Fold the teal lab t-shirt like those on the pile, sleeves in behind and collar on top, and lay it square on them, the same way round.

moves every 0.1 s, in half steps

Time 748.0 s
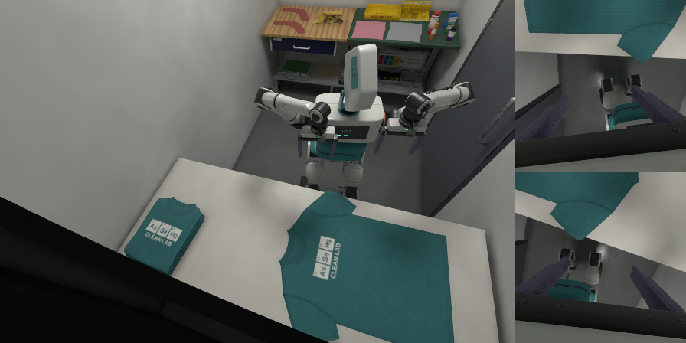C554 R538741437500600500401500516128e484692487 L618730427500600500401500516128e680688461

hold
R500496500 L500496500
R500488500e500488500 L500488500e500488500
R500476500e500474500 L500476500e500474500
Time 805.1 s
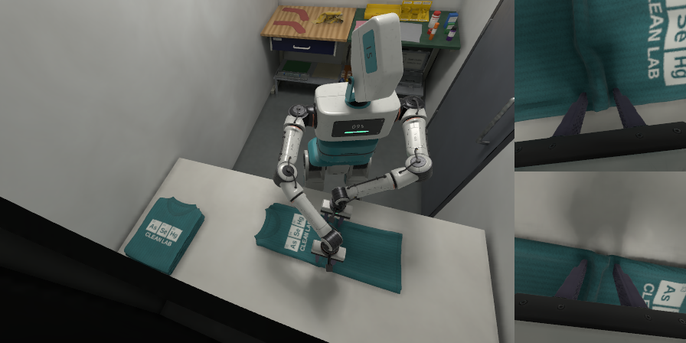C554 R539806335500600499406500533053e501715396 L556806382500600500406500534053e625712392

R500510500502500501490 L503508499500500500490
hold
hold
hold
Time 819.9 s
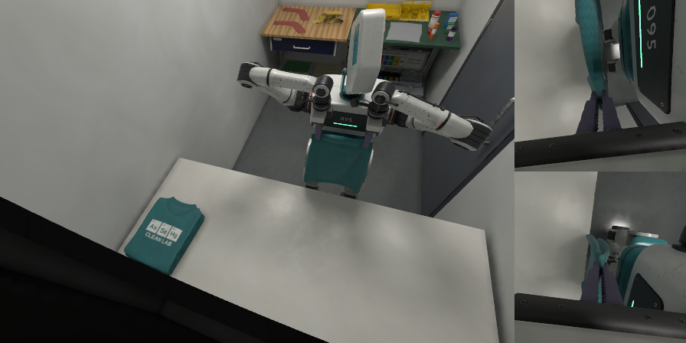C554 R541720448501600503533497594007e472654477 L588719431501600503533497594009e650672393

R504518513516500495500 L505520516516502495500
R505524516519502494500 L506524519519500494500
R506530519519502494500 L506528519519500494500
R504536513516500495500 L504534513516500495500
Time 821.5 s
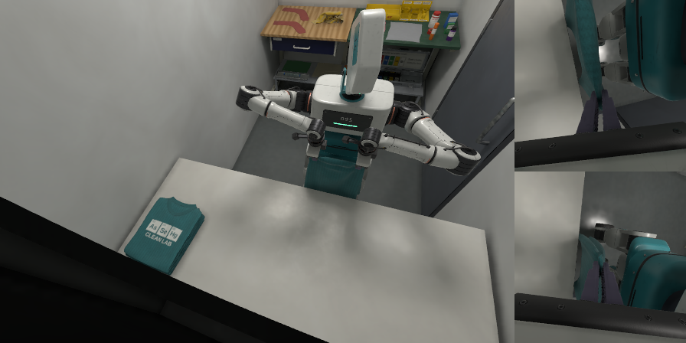C554 R539751443508597523532476591007e469669460 L586751426508597523532476591009e651695385

R483518446 L483518446
R483520451 L483522451
R483524455e504512484 L483524455
R485528456 L484526458
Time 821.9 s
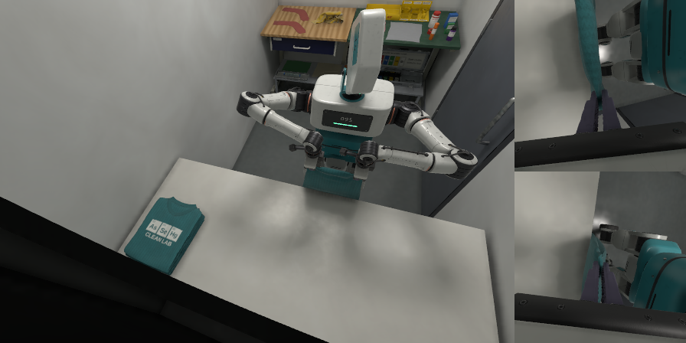C554 R535757430508597523532476591007e469673456 L582757414508597523532476591009e650698384

R487528460 L487528460
R486530461500500500500 L488532462
R485532463 L486532461500500500500
R487536464 L485534463
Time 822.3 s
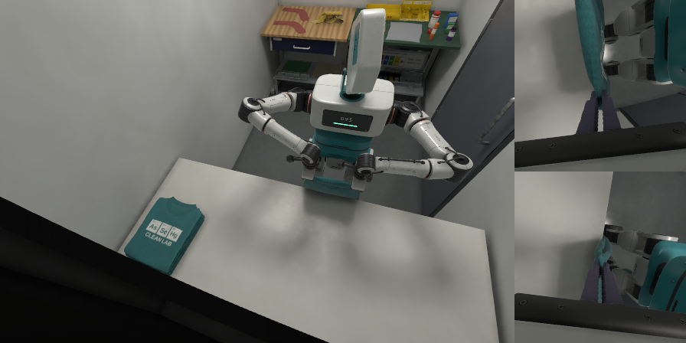C554 R532763422508597523532475591007e470677452 L579763405508597523532476591009e648703384

R488536462500500500500 L487536464
R488536462 L488536462502500501500
R487536464 L488536462
R487536464500500500500 L487536464e483508498
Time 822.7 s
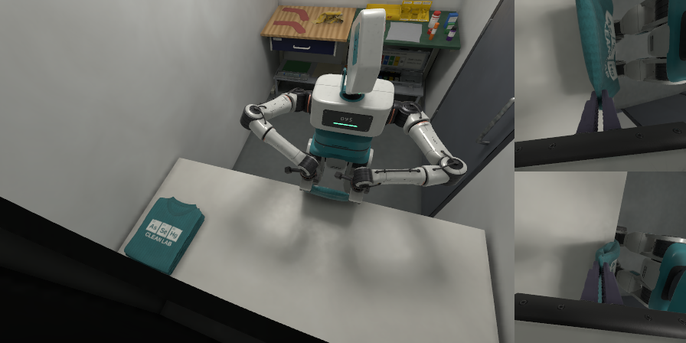C554 R529770415508597524532475591007e472683447 L576770398508597524532475591009e646707383

R488534462e513520480 L485534463500502500500e481508497
R488532462501502498500e516518479 L486532461
R486532461e513524480 L488532462501500498500
R486532461500500500500e513528480 L486532461
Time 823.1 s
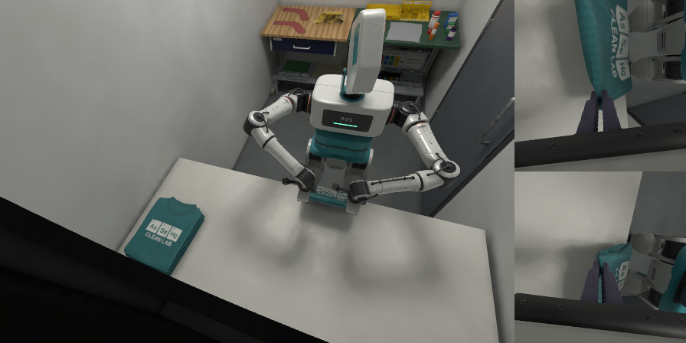C554 R526779405509596525533474591007e474688442 L573779388509596525533473591009e641710383

R486532461500500500500e516526479 L486532461
R486532461 L486532461
R486532461500500500500 L486532461502500501500
R486532461 L486532461
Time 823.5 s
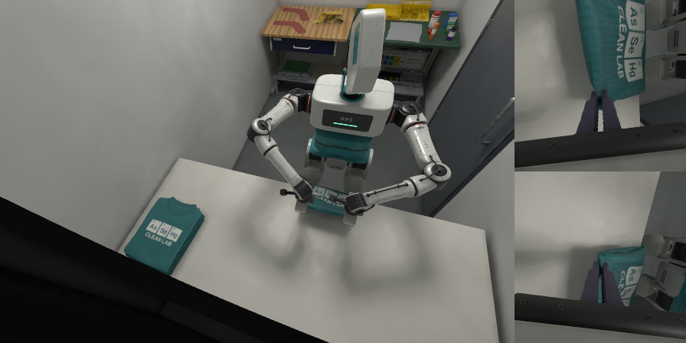C554 R523786397509596526532473591007e478694438 L570786380509596526532473591009e636714383

R486532461502500501500 L486532461
R486530461 L488530462500500500500
R490528463501500498500 L489528465
R490524468 L490524468500500500500
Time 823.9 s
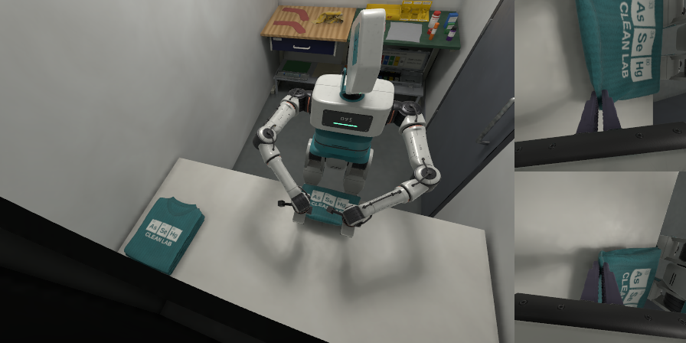C554 R520793388510596527532471590007e483702433 L567793372509596527532471590009e629717383

R490520472 L490520472
R491518477 L491518477500500500500
R494516481 L494514481
R495512484 L494510486
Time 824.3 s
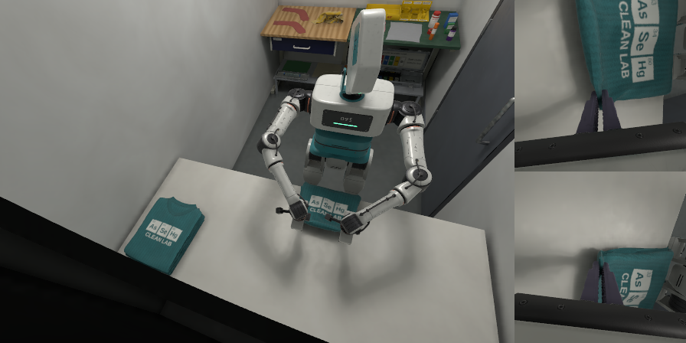C554 R518797383510596527532471590007e487706431 L565797367509596527532471590009e624720384

R497508489 L497508489
L497506494
R499500497 L499502497
hold
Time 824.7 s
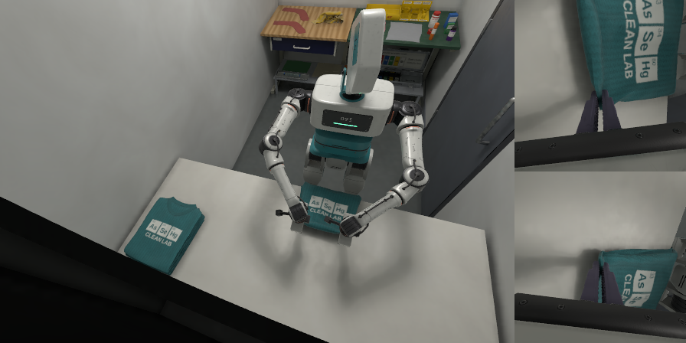C554 R518798382510596527532471590007e488707430 L565798365509596527532471590009e622720385

R500500500
hold
hold
hold
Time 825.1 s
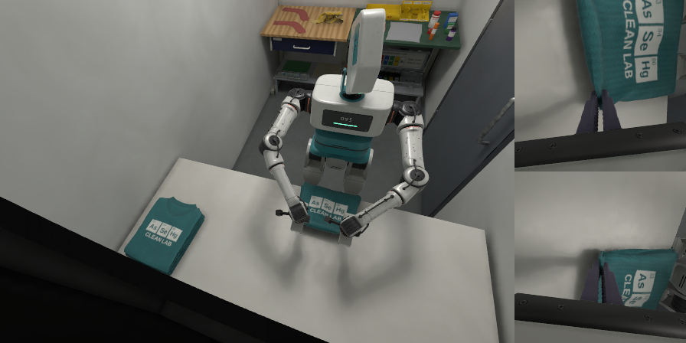C554 R518798382510596527532471590007e488707430 L565798365509596527532471590009e622720385

hold
R500500500502500501500
hold
hold
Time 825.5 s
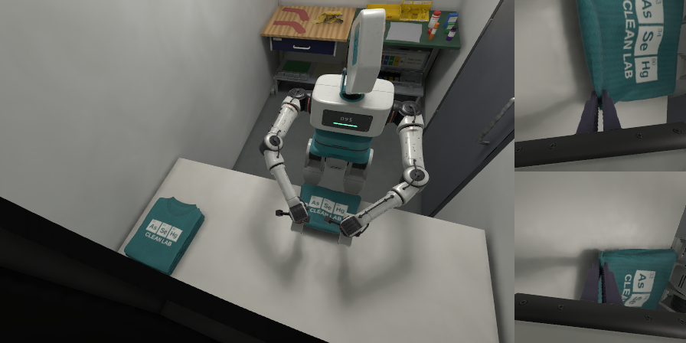C554 R518798382509596528532471590007e489708430 L565798365509596527532471590009e622720385

hold
hold
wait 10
R497502496 L499502497503500499500
R497504494503500499532 L497502494503500499530
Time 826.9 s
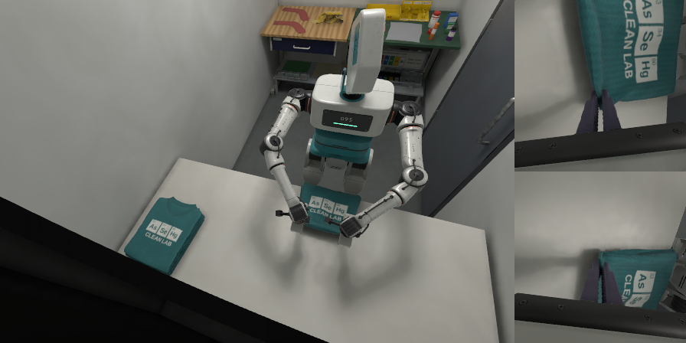C554 R517798381509596528532471590007e489708430 L565798365510596528532470590009e621721385

R499504493 L497502494501500498500
R500500496500500500500 L498500495
R499498497
R497498496 L499498497
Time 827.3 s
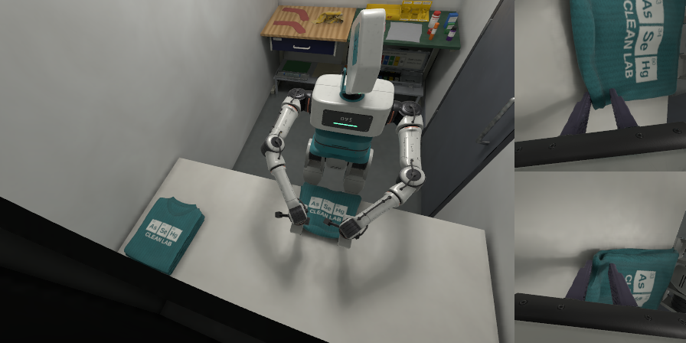C554 R517799380510595528532470590039e490709429 L564798364510595528532470590039e619721385

R499498497 L497498496
R500498496 L498498495
R498496495 L498496495
R498496495 L497496494
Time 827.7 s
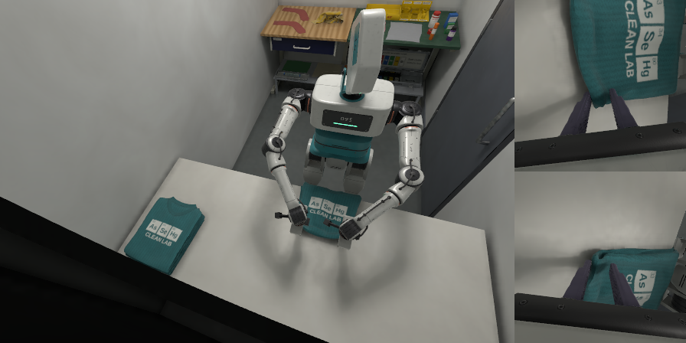C554 R517798379510595528532470590039e491709429 L564798362510595528532470590039e618720385

R497492489497500501500 L496492491497500501500
R495488484 L495488484495500502500
R492484480492500503500 L494484481492500503500
R494482481488500505500 L492482480489500503500
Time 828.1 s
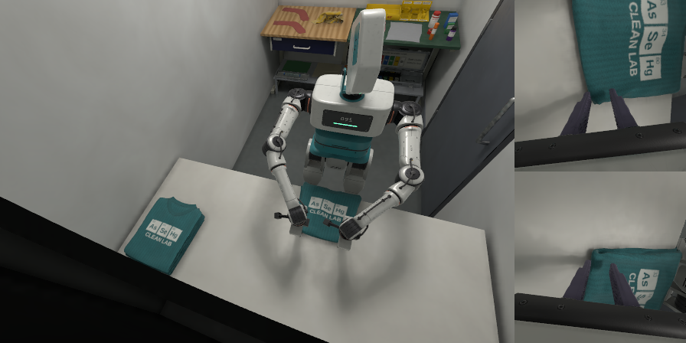C554 R515795376508597524532475591039e491708429 L562795359509597524532475591039e617719385

R492474480486500506500 L494474481486500506500
R493468483484500505513 L496468482483500507513e532470490
R496460487481500506500 L497460485481500506500
R496454491478500507525 L496454491480500508525
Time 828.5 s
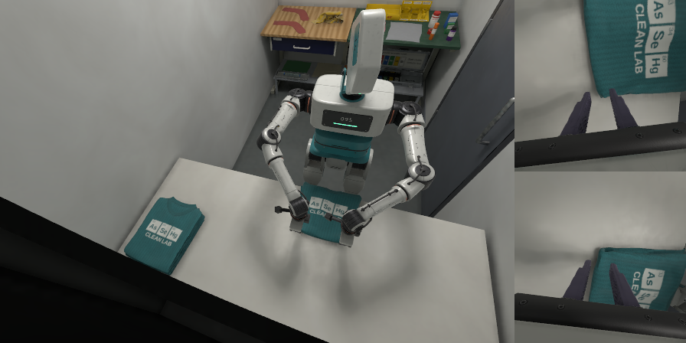C554 R514787372503599511533489594039e487700431 L561787355504599510533489594039e624713384

R499448497476500508500e470436527 L499450497477500509500
R502446501476500508538 L502446501476500508537
R502446505475500509500 L502446505476500508500
R503452508476500508513 L502450510476500508513
